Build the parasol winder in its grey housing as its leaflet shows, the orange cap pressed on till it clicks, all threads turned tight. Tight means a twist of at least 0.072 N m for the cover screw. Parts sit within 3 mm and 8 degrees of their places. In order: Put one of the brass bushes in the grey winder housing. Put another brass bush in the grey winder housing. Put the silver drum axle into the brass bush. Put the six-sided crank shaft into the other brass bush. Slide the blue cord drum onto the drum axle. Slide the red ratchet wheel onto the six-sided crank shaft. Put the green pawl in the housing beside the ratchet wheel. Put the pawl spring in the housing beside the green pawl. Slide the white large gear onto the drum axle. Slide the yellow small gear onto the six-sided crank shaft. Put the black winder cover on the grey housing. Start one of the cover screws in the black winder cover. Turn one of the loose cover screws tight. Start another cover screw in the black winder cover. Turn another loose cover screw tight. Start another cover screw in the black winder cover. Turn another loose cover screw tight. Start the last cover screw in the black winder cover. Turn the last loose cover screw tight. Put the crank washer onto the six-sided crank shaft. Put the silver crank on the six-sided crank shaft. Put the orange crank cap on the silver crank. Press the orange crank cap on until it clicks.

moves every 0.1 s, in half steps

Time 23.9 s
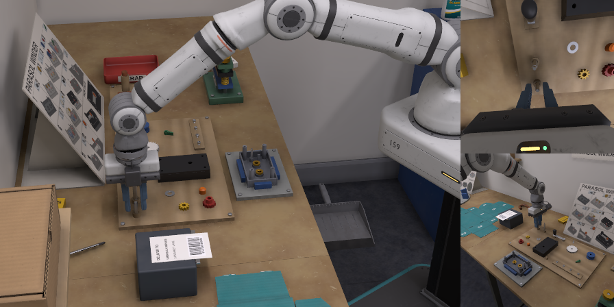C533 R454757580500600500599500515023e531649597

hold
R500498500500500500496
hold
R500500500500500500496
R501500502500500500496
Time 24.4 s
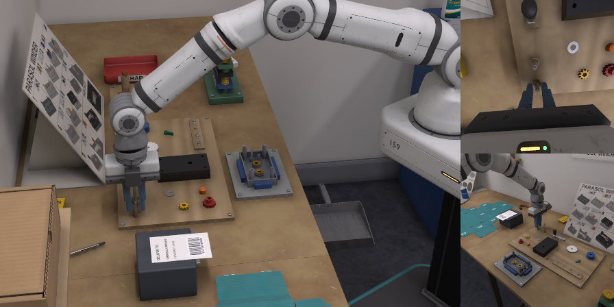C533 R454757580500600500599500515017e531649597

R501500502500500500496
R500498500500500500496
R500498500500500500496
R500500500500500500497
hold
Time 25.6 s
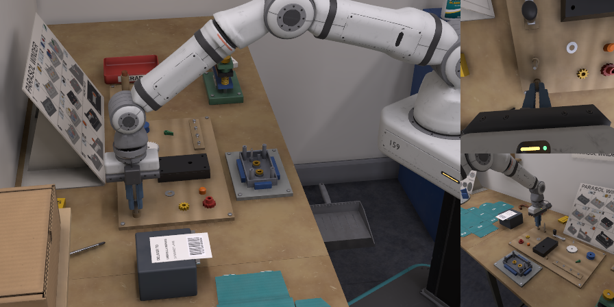C533 R454754580500600500599500515006e531649597

R522444511
R543436524
R566444539
R585462550
R593478553
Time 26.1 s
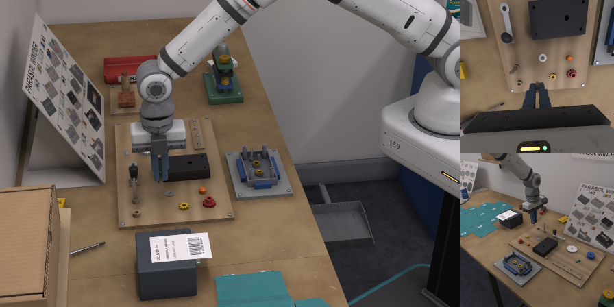C533 R470742589500600500599500515006e541628601

R594486555500500500500
R596492554
R597496555
R597498555
R595500556
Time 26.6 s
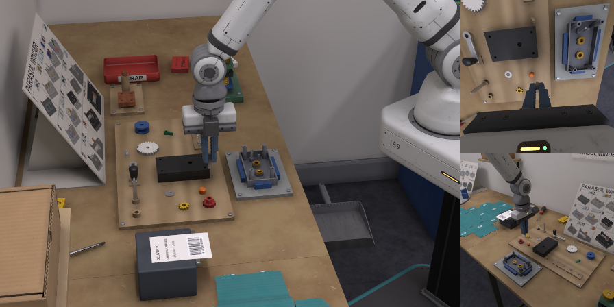C533 R496740604499600500599501515006e553611609

R594506555
R593512553
R587518550
R577526543
R554534531
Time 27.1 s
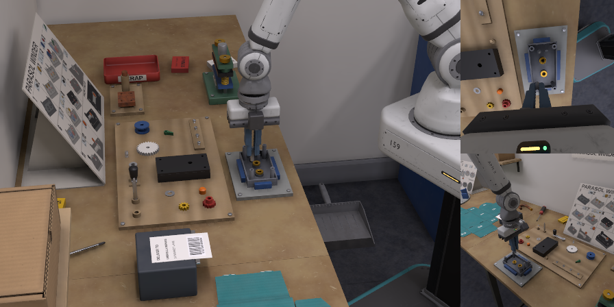C533 R519746617500600500599500515006e560604616

R531538519
R515532509
R507524502
R501514502
R500508500
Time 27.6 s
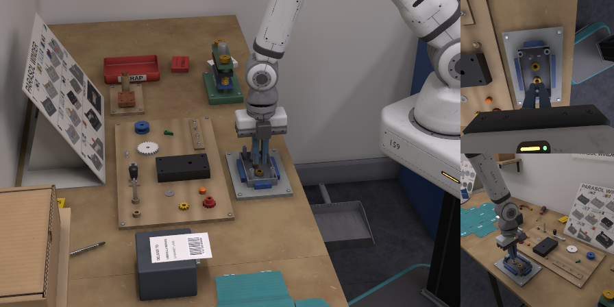C533 R522752619500600500599500515006e556607618

R500504500
hold
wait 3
R498500501
R498502501
R500506500
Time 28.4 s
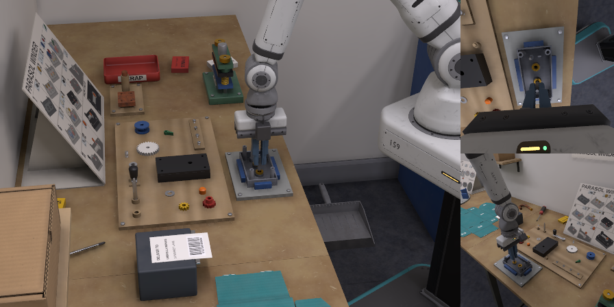C533 R521753619500600500599500515006e556608618

R500510500
R500512500
R500512500
R500510500
R500506500
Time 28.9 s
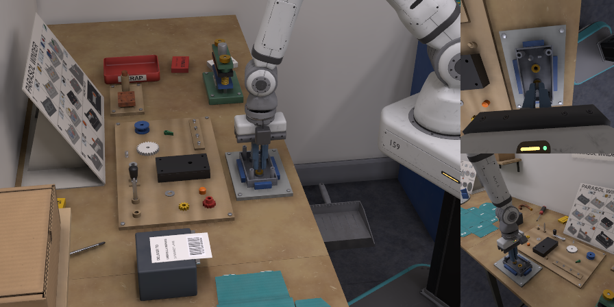C533 R521756619500600500599500515006e553610618

hold
hold
hold
R500500500500500500506
hold
hold
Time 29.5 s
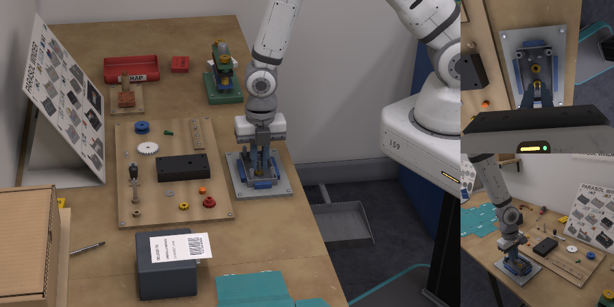C533 R521756619500600500599500515012e553610618

hold
R500492500
R500474500
R496454498500502500508
R489436496500506500500
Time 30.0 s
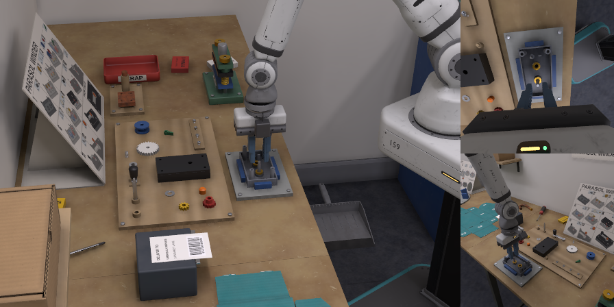C533 R521749619500600500599500514020e557607618

R466430487500510500500
R437436477500514500500
R414450467500518500500
R403466463500520500500
R401478462500522500500
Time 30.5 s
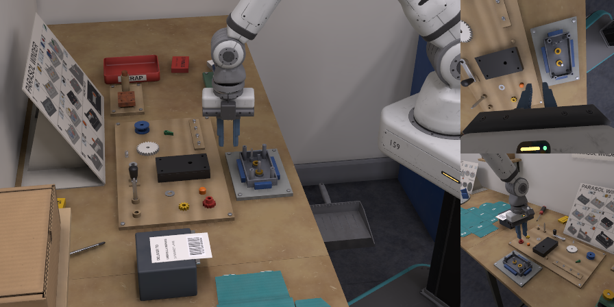C533 R501735611500600500600500498020e560604614

R399486462500522500500
R397490460500522500500
R397494460500522500500
R399498462498522501500
R399500462498522501500
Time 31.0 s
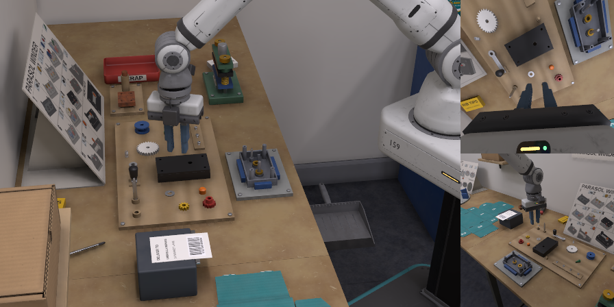C533 R473733601501600500597499478020e548617609

R400506463501520502500
R407514465501516502500
R425520471500512503500
R448526481498510501500
R470528488498506501500
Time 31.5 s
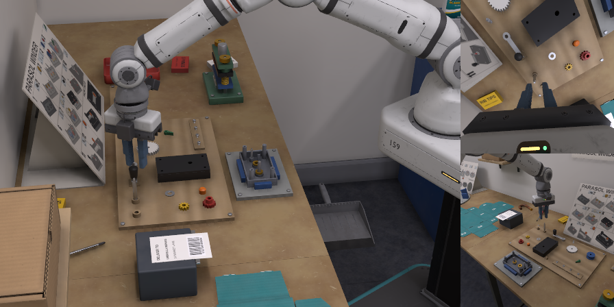C533 R454738593501600500594499465020e536636604

R485526494
R494518499501502502500
R497508500
R500504500
hold
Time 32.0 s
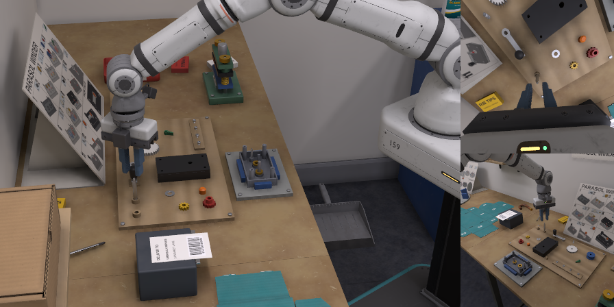C533 R452742592500600500593500464020e534640604

hold
R500500500
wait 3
R500514500500502500500
R500530500
R501538502500502500500
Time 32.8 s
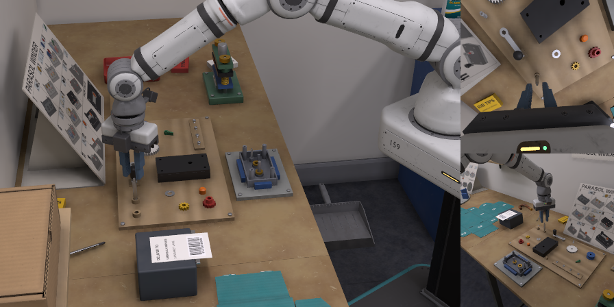C533 R452745592500600500593500463020e533642604

R501534502
R503526500
R500518500
R500510500
R500506500
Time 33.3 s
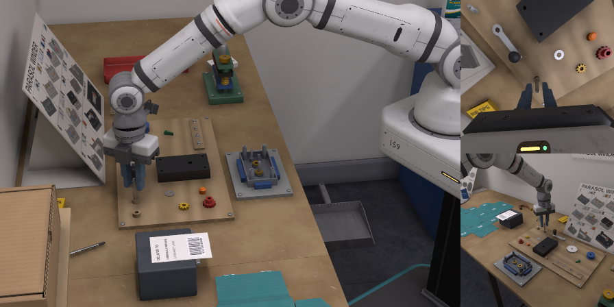C533 R452751593500600500593500463020e531645603

hold
hold
R500500500500500500496
hold
hold
R500500500500500500496
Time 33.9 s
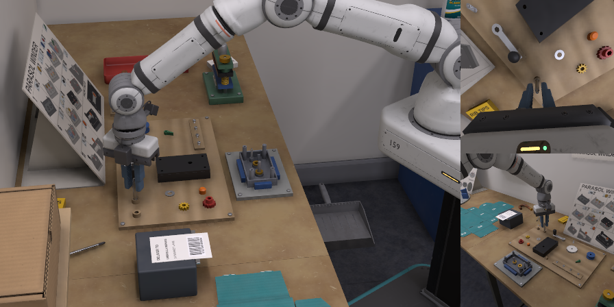C533 R452752592500600500593500463016e531646603

hold
R500500500500500500496
hold
R501498502500500500497
hold
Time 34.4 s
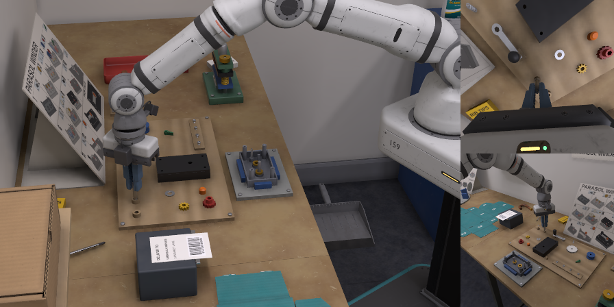C533 R452752592500600500593500463007e531646603

hold
R502500499
hold
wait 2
R500482500
R504464502
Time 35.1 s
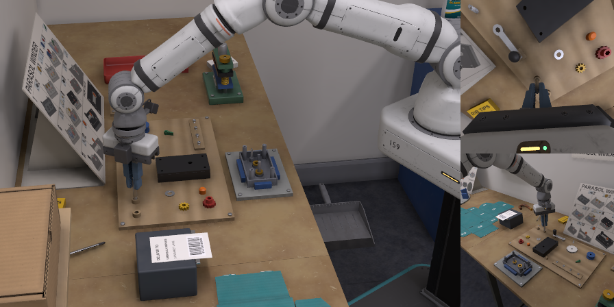C533 R452750592500600500593500463007e532645603

R523448512
R543442524
R568452535
R585470544
R593482550
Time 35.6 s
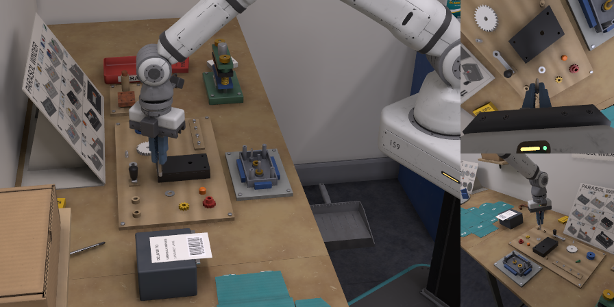C533 R468739601499600500593501463007e541626607

R595488549499498498500
R595492549
R595494549
R596498551
R595502549
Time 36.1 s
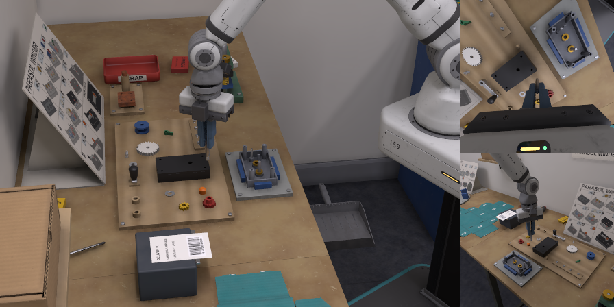C533 R494737615500600500593500464007e554610615

R595504549
R593508548
R588514544
R576520539
R554526528
